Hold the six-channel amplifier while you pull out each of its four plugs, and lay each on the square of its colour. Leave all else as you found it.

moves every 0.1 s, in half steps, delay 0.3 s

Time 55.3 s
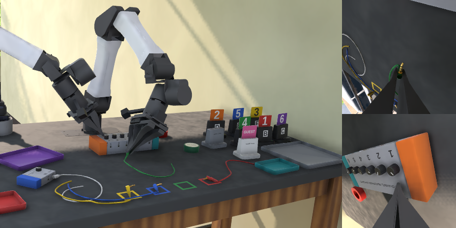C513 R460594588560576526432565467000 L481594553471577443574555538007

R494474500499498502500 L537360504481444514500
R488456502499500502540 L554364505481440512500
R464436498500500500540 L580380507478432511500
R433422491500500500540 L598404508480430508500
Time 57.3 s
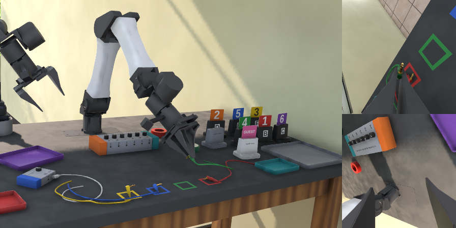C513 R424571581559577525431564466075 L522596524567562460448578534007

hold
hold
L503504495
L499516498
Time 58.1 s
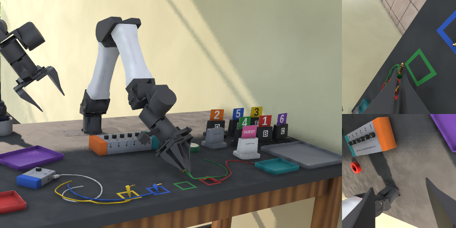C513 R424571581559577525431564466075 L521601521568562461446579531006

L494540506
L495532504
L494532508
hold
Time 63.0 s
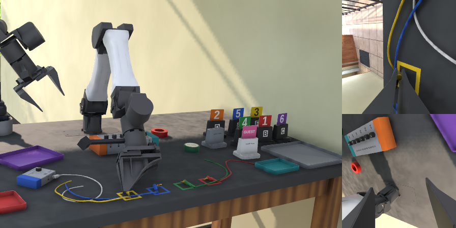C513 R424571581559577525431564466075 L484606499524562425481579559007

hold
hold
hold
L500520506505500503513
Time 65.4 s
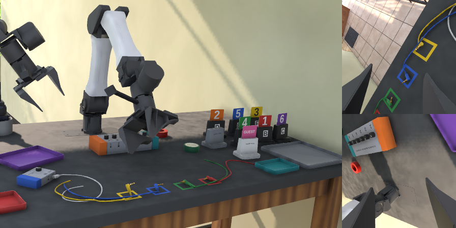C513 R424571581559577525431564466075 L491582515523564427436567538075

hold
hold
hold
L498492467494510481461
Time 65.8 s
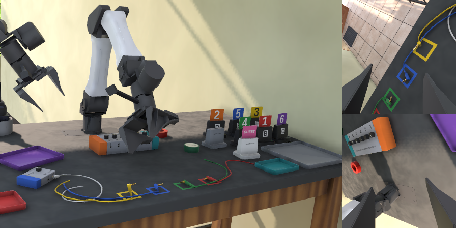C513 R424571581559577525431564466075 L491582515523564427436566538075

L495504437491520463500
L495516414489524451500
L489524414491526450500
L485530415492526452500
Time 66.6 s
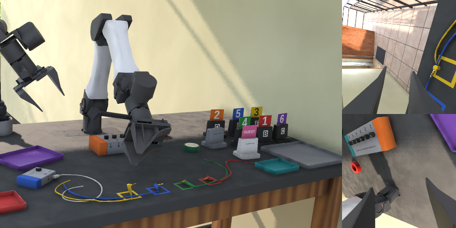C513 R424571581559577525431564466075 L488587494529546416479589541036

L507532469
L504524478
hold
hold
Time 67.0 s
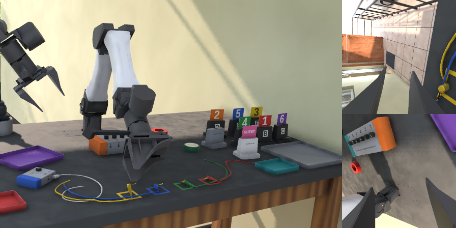C513 R424571581559577525431564466075 L490593487529543415485590541036

hold
L499522502500502500500
L497538511
L491528517498502501500
L492508521495502497500
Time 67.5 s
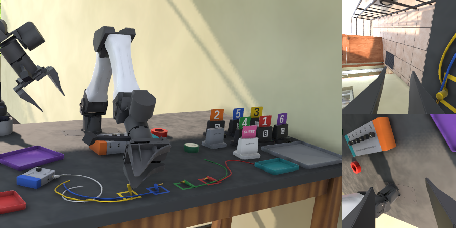C513 R424571581559577525431564466075 L490594487529544415485590541036

L492508523
L493520525502500499500
L495534525504500501500
L494546523507500502500
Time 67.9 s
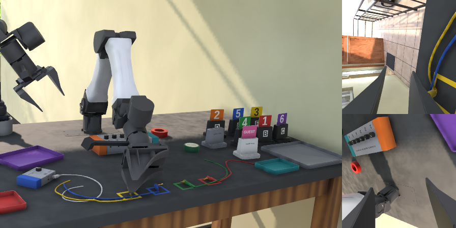C513 R424571581559577525431564466075 L489598489528541413487591538036

L498548515
L501550510
L500550513
hold
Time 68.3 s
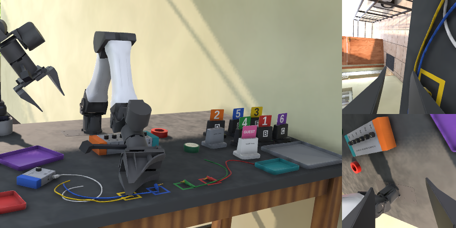C513 R424571581559577525431564466075 L487602492528541413486591539036

hold
hold
hold
hold
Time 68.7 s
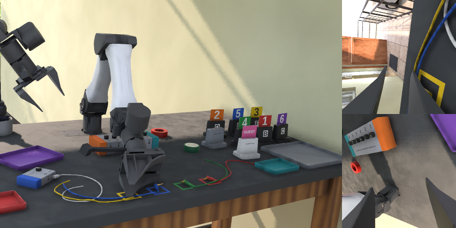C513 R424571581559577525431564466075 L488602491529538412488592536036

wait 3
L498546515
L498526509507500502500
L499502502502500501500
L501484502500500500500
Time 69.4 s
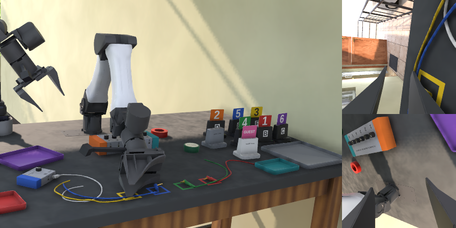C513 R424571581559577525431564466075 L488602491529538412488592536036

L501464504
L498440509
L502424512501498502539
L504428522504492513500
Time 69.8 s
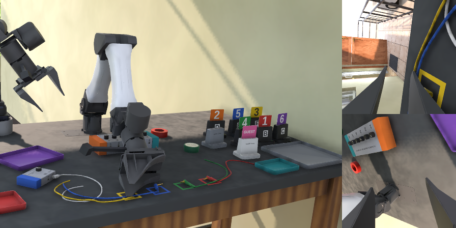C513 R424571581559577525431564466075 L487600491528539412487592537036

L514442533513484529500
L523444543519476542500
L528438550523472549500
L525434549521472548500
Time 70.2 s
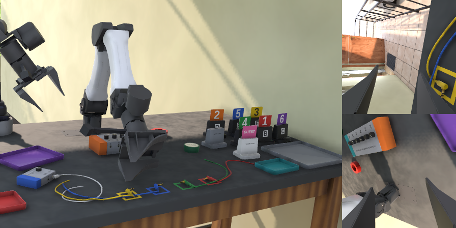C513 R424571581559577525431564466075 L488589495528545415477589540075

L522436544517474543500
L517446535512480534500
L512456526508486525500
L507468515502492514500
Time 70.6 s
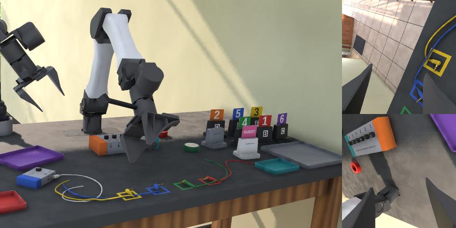C513 R424571581559577525431564466075 L492581505525567430444569546075

L504476505
hold
hold
hold
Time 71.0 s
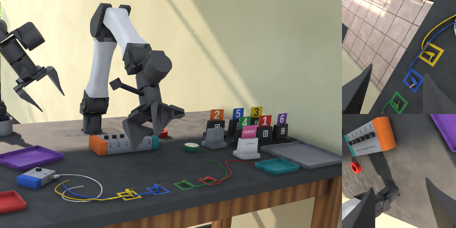C513 R424571581559577525431564466075 L493578508521573435434559545075

hold
hold
hold
hold
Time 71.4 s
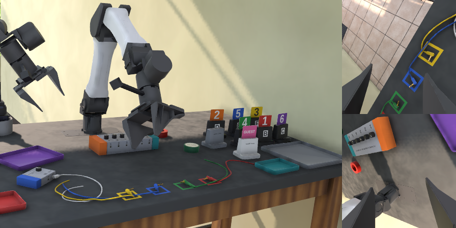C513 R424571581559577525431564466075 L493578508521573435434559545075

hold
hold
hold
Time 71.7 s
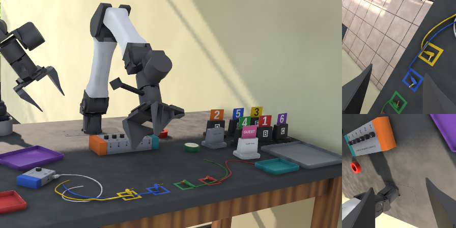C513 R424571581559577525431564466075 L493578508521573435434559545075

hold
hold
hold
hold
hold
hold
hold
hold
hold
hold
hold
hold
hold
hold
hold
hold
hold
hold
hold
hold
hold
hold
hold
R498494501
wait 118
done
